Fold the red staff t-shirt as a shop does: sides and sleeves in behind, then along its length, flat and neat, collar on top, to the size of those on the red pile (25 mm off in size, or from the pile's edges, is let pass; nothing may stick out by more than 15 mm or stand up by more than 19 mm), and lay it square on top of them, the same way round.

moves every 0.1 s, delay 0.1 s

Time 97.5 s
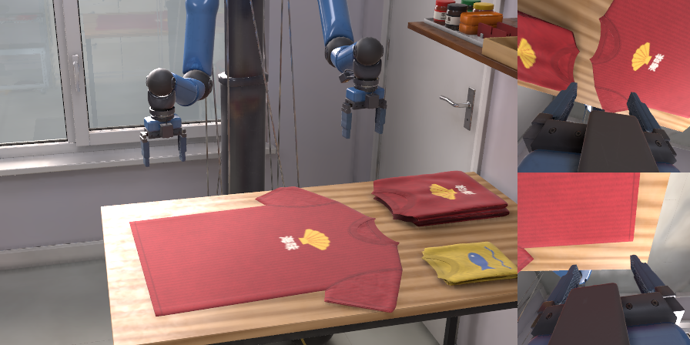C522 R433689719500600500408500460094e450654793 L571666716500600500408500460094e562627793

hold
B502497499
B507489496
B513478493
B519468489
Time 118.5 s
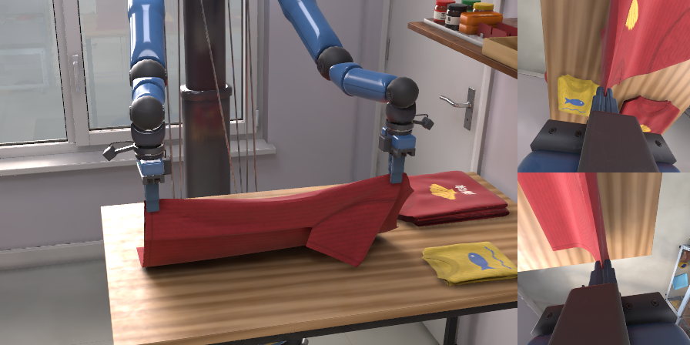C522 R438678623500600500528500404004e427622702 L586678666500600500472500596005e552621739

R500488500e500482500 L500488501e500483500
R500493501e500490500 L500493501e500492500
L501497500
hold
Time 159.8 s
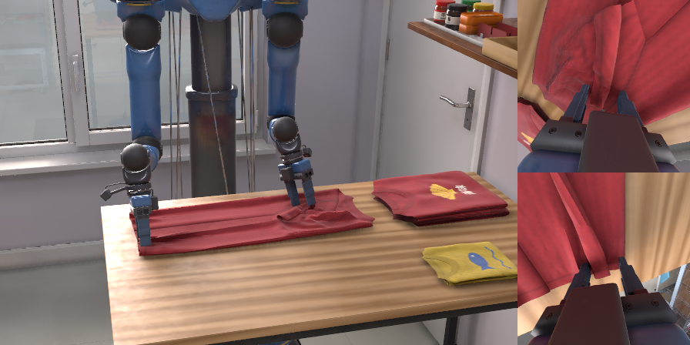C522 R423730674509595469526467409054e412699768 L533729735524594477432533565054e518696826

R499498506510500503503 L496499503507500507503
R498498505509500503500 L496499503506500506500
R498499504507500502500 L497499503505500505500
R499499503505500501500 L498499503503500504500
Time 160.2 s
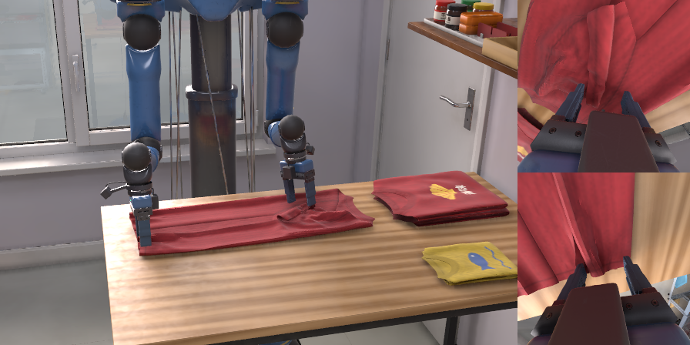C522 R422730676505598483527482405070e413698762 L532729737514598487429519568070e516697820

R500499502503500501500 L498499501502500503500
hold
L500500500
R500500500
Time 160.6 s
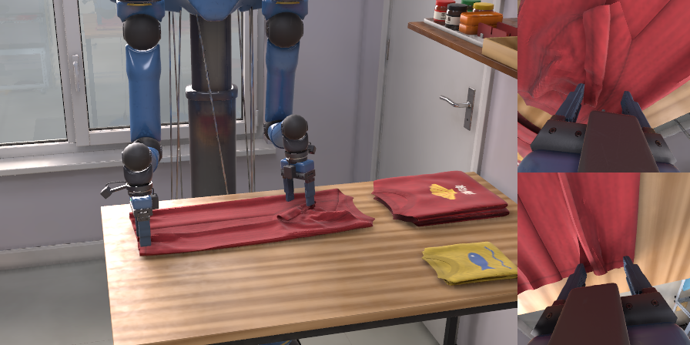C522 R422729677504599488528487405070e413697759 L531729737510599490428514568070e516698817

hold
hold
R500496500e500496499 L500496501e500496500
R500488500e500489499 L500488501e500489500
R500480500e500482499 L500481500e500483499
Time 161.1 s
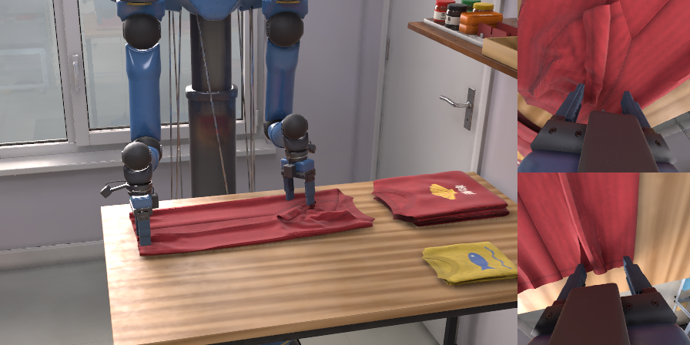C522 R422728677504599488528488405070e413697759 L531727738510599490428514568070e516697818

R500475501e500479498 L500476500e501480498
R500475501e500479498 L500475500e501480498
R500479500e500480499 L500478500e500480499
R500481499e500480499 L500481500e500480500
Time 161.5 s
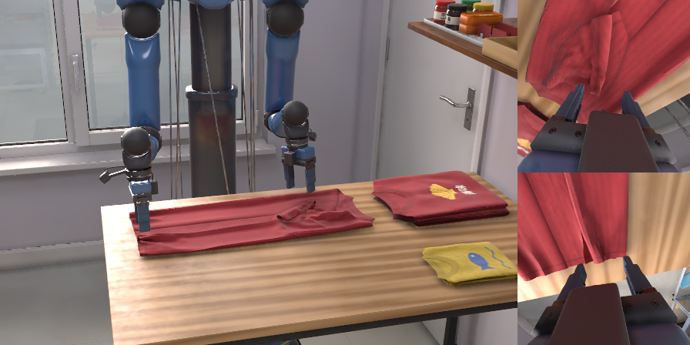C522 R422718677504599488528487405070e413688759 L531717737510599490428514568070e516689817

R500481500e500480499 L500481500e500480500
R500480500e500480499 L500480500e500480500
R500481500e500480500 L500480500e500480500
R500482500e500480500 L500482500e500480501
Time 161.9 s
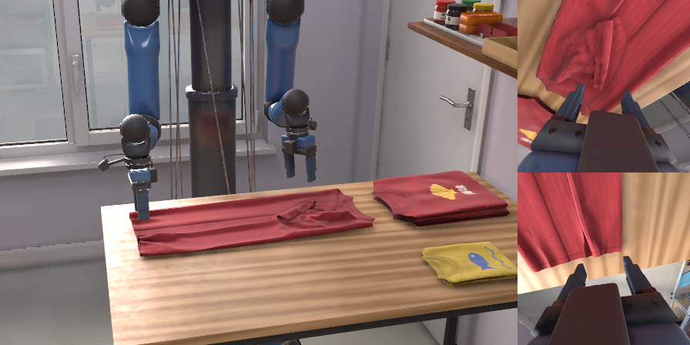C522 R422709677504599488528487405070e413680759 L531708737510599490428514568070e516680817

R500487501e500481502 L500487500e500480503
hold
R500499500
hold
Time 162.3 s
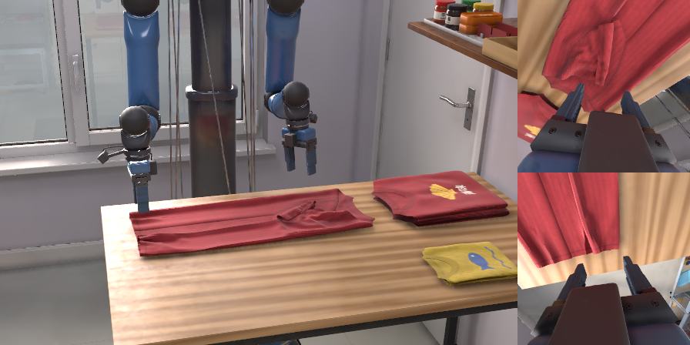C522 R422705677504599488528487405070e413672759 L531704737510599490428514568070e516673818

hold
hold
R501499502 L500499500500499500500
R504499504501502500497 L501499499500498500500
